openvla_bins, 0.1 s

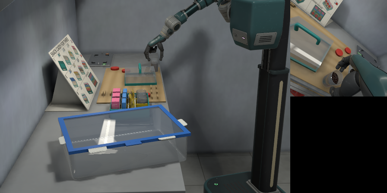R 55 -218 2307, 2 94 33, -100 1 4, 51, tips 15 13 125, 24 79 125, 6 79 125, -10 40 66, -22 39 60. Base. Camera 644, -2 -94 -33

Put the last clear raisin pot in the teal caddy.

128 129 128 128 128 128 116 128 129 128 128 127 128 128 127 128 128 128 128 128 128 128 128 128 128
